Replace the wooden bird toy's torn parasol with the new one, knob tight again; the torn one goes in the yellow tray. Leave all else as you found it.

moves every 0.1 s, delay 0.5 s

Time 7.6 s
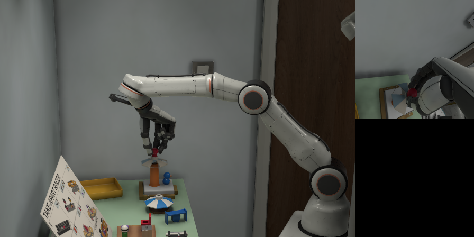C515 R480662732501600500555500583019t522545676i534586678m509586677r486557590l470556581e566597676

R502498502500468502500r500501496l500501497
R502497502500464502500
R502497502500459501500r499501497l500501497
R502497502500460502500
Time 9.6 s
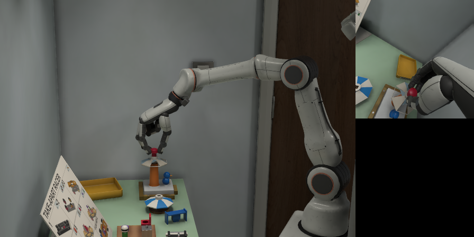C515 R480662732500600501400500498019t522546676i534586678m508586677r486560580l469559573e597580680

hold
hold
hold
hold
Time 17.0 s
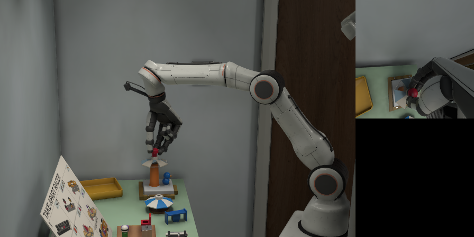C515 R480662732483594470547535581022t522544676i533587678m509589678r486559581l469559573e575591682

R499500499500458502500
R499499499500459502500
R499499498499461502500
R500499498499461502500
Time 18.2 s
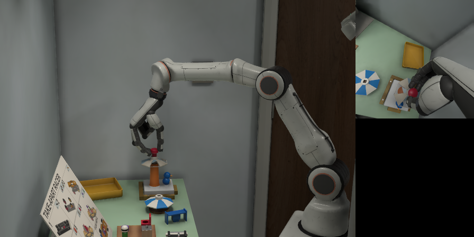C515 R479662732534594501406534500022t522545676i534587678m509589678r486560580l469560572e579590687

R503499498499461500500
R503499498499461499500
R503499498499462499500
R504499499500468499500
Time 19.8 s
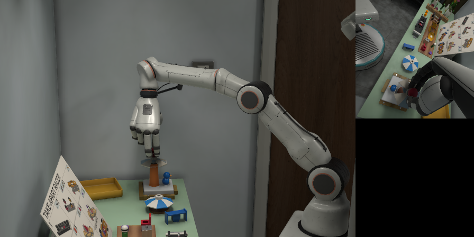C515 R480662732503594534491534406022t522545676i534587678m509589678r486560580l469560572e566603693

R499499501500533500500i499506500r500496504
R498499501500537500500i500504500m500502500r500498508l501497507
R498498502501538501500i500501500r500499506l502496506
R499498502501539501500m500499500r500500504l501498507
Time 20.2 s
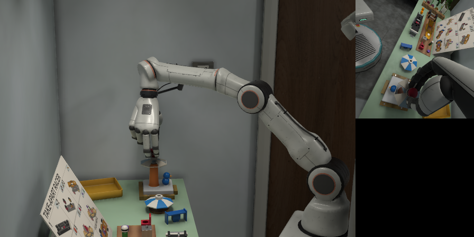C515 R480662731507594533481534408027t521543676i534590678m509592678r486560580l469560572e567602693

R500498502500540501500i500499500r500500503l501499506
R500499502500539501500r500500503l500501504
R500499503501539501500r500500503l500500503
R500499503502539501500r500500503
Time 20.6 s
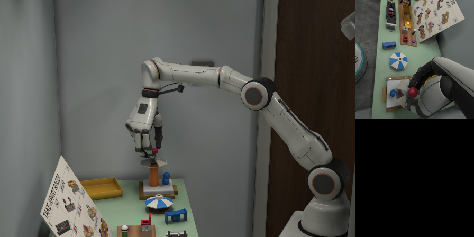C515 R480662732523594526440535428036t521538676i534596678m509596678r486557586l469557577e571598692

R501499503501538501500r500500503
R501499502501538501500
R501499503501538500500
R502499502501538500500
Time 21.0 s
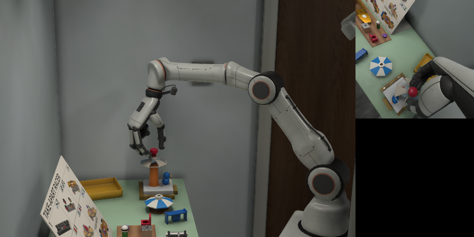C515 R480662732533594511412535467036t521538676i534595678m509595678r486557590l470556583e576594690

R503499503501539500500
R503499502501540499500
R504500501501541499500
R504499501501543499500
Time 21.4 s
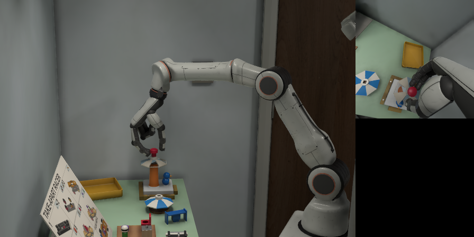C515 R480662732533594489410534528036t521538676i534595678m509595678r486557594l469555585e581589685

R505498501501546499500
R504500500500547498500
R505500499500549498500
R505500498500551498500
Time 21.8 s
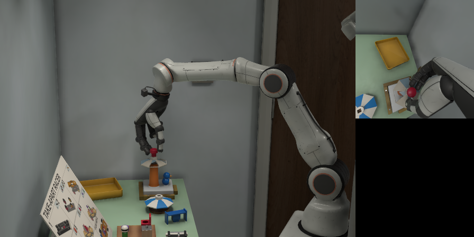C515 R480662733521594472442535574036t521538676i534595678m509595678r486557594l469556585e583587682

R505500497500552498500
R504500497500552498500
R504500496499553498500
R503500495499552498500
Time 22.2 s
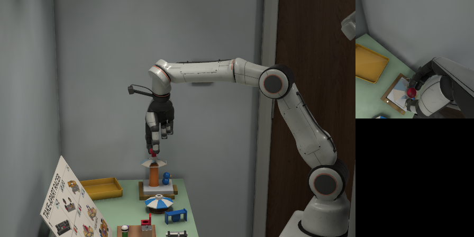C515 R480662733498594465502535594036t521538676i534595678m509595678r486557594l469556585e580588681

R502501495499552499500
R501501494498552499500
R501500495498551499500
R500500495498551499500
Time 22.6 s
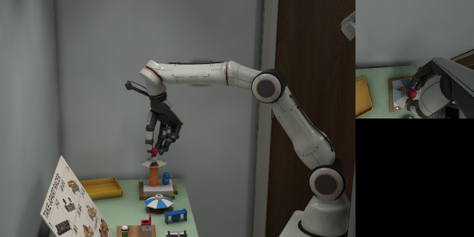C515 R480661733474594478568534564036t521538676i534595678m509595678r486557594l469556585e573593683

R500500496499550500500
R499500497499546500500
R499499497498537500500
R499500498498526500500
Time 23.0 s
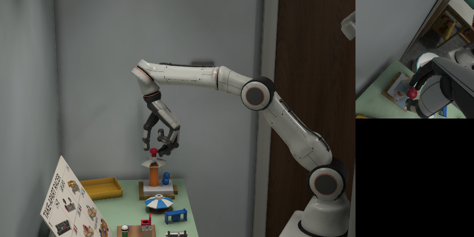C515 R480661732465594499594535506036t521538676i534595678m509595678r486557594l469556585e567599686

R500499499499513501500
R501499500
R501498500500500501500
hold
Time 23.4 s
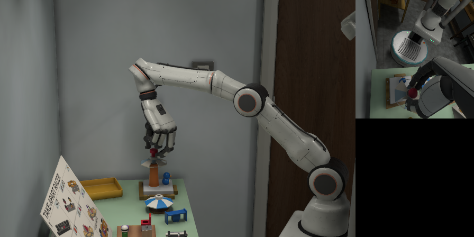C515 R480662732475594524569535436036t521538676i534595678m509595678r486557594l469556585e562606691

hold
R501500499500499500500t500502500i500497500m500497500
R501500500500498500500t500504500i500495500m500495500
R501499500500498501500i500495500m500495500
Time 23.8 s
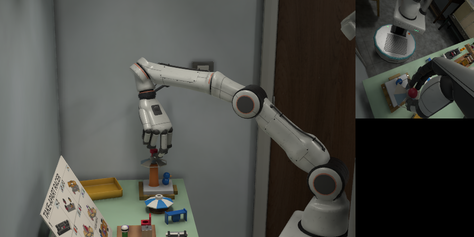C515 R480662732480594528556534425036t521538676i534595678m509595678r486557594l469556585e562606692

R502499500500498501500t500503500i500495500m500495500
R502499500500496500500t500503500i500495500m500499500
R501499500500493500500t500503501i500494500
R502499501500484500500t500502500i500498500m500497499
R503500501500474500500t500508498i499495498m500493498r500500497l501500497
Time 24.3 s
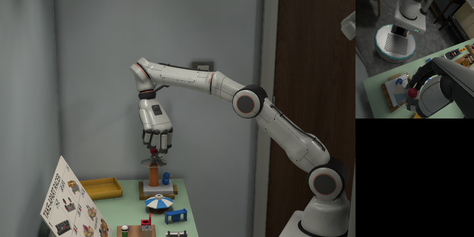C515 R480662732479594527558534426030t522541676i534591678m509592678r486557594l469556585e562606691

R503500502500463500500t501515495i498492497m500490496r500500496l501501496
R503500503500454500500t501518494i498491496r500500496
R503500504500450500500t501519494i498490497m500490496r500500496l501501496
R502499504501448500500r500500496
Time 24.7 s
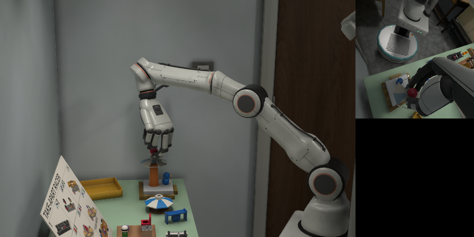C515 R480662732476594525564535431025t522543677i534588679m509590678r486557594l469556585e563605691

R501499504501448500500r499500496l501501497
R500499503501447500500m499491497r499501496l500501497
R500499503501447501500
R499499503501448501500r500501496l500501497
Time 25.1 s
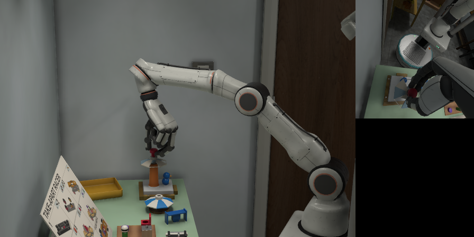C515 R480662732466594507591535479022t522544676i534587678m509588677r486557590l470556581e565601688

R498499503501448501500
R498499502501448501500t501519495r500501497l500501497
R498499502501448502500
R497499501501448502500r500502498l500501498
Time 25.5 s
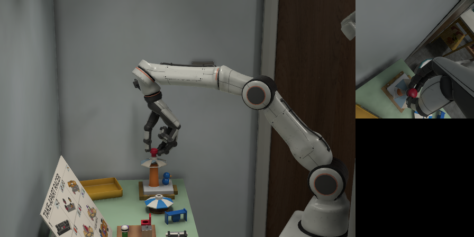C515 R480662732471594481580535550022t522543676i534586678m509587678r486558585l470558577e572594684

R498499500501450502500
R498499499500453502500
R498499499500455502500
R499500499500457502500
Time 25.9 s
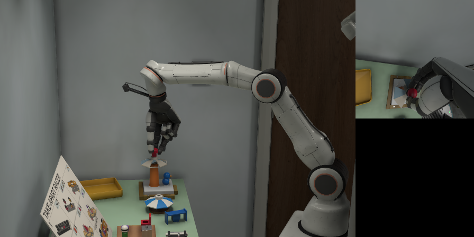C515 R480662732493594466521535591022t522543676i533586678m508587678r486559581l469559574e578589682

R499500498500459502500
R500499498499460502500
R500499498499461502500
R500499498499461502500
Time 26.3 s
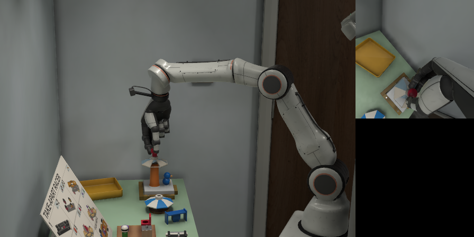C515 R480662732518594470454535582022t522543677i533586678m508587678r486560580l469560572e581588683

R501499497499462501500
R502499497499462501500
R502499498499461501500t499519494m500492497r499501499
R502499498499461501500
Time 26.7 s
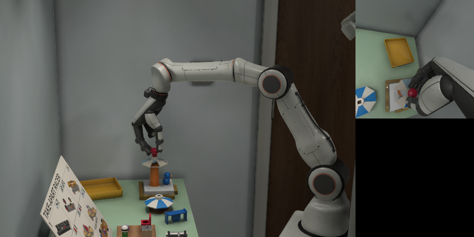C515 R480661732532594486415535540022t522543677i534586678m508587678r486560580l469560572e581588685

R502500497499461501500
R503500497499461500500
R503499498499461500500
R503499498499461500500
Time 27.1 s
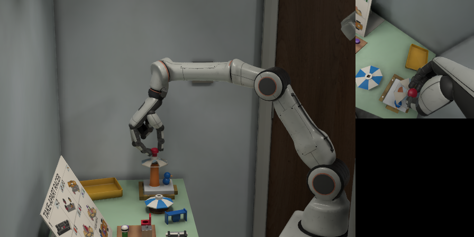C515 R480661732534594506407534487022t522544676i534587678m508587678r486560580l469560572e578591688

R504499499499461499500
R504500499500463499500
R503500499500468499500
R503500500499476499500
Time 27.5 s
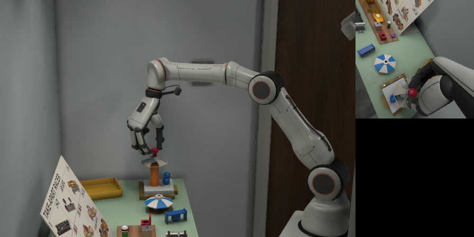C515 R480662731525594524430534437022t521544676i534587678m508588678r486561579l469560572e573596691

R502500500499486499500
hold
hold
R501499501
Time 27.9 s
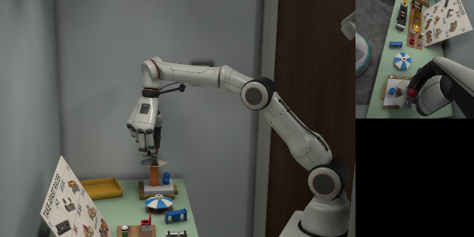C515 R480661732508594534474534410022t521544676i534587678m508588678r486561579l469560572e568601692

hold
Rt501514496i499493498m500493498
R501499500500502500500t500505499i500498499m500498499
R501499500500503500500t500499500i500501500m500501500
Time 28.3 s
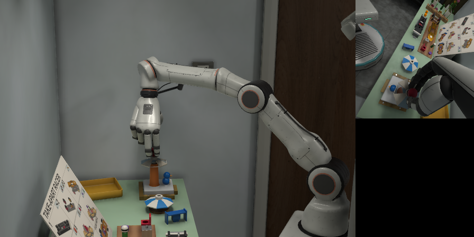C515 R480662731502594534491534406022t521544676i534587678m508588678r486561579l469560572e566603693

R501500500500504500500t500499500i500501500m500501500
R500500500500507500500t500498500i499501500m500501500
R500499501500516500500t500498500i499502500m500502500
R499499501500525500500t500494500i500507500m500506500r500499502l500499502
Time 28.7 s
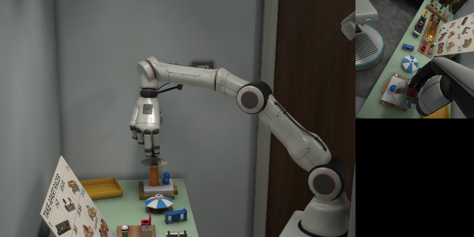C515 R480662732503594534491534406022t521544676i534587678m509588678r486561579l469560572e566603693

R498498501501533500500t500496500i500507499m500506499
R498499501500537500500r500497509l500498506
R499498501500539501500i500501500m500501500r500498506l502497508
R499499502501540501500m500499500l501499505
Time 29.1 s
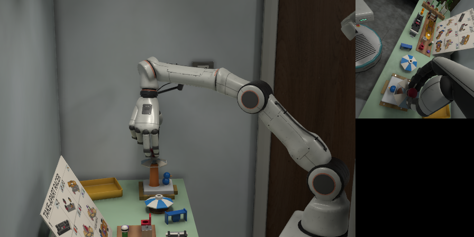C515 R480662731507594533482534408027t521542676i534589678m509590678r486561579l469560572e567602693

R499498502501540501500r500498505l500501504
R499499502500539501500i500499500l500500502
R500499503501538501500l500500502
R501499503501539501500r500501502l501499501
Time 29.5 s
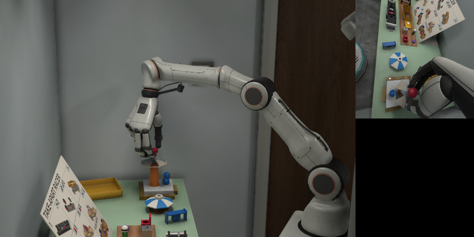C515 R480662732521594527445535424037t521538676i533596678m509596678r486559583l468558575e570599692

R501498502501538501500r500501502l501499501
R501498502501538500500r500501502l501499501
R501499502501538500500l501499501
R502499503501538500500l501499501
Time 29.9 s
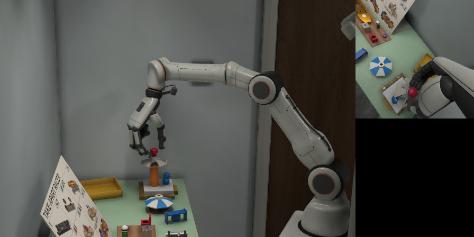C515 R480662732533594511412535467037t521537676i534596678m509595678r486556590l469557582e576594690

R503499503501539500500
R503499502501540500500
R504500501501541499500
R504499501501542499500
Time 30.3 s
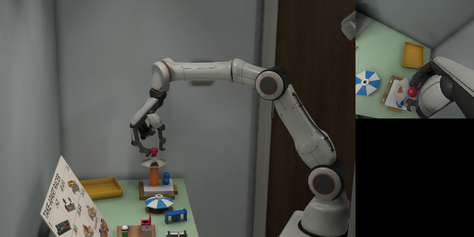C515 R480662732534594491409535521037t521537676i534595678m509595678r486557593l469556583e580589686

R504499501501546498500
R505499500500548498500
R505500499500549498500
R505499498500551498500
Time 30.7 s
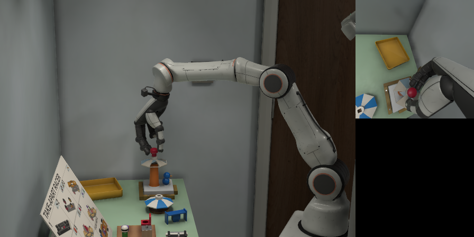C515 R480662732520594472441534573037t521537676i534595678m509595678r486557594l470555584e583587682

R504500496500552498500
R504500496500552498500
R504501496499552498500
R503500496499552498500
